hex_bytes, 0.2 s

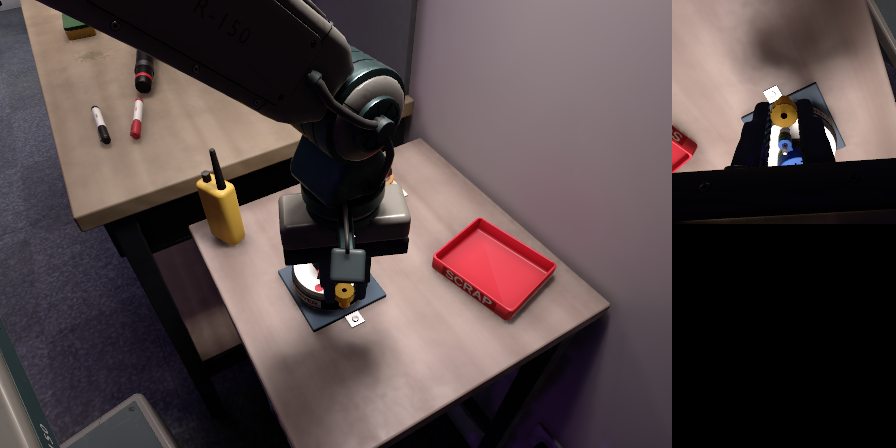R -1 410 298, 0 100 0, -99 0 -12, 20. Base. Camera 511, -2 73 69, 100 2 0

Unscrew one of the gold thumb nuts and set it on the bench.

8A68008B180D810CC6FFF800800800
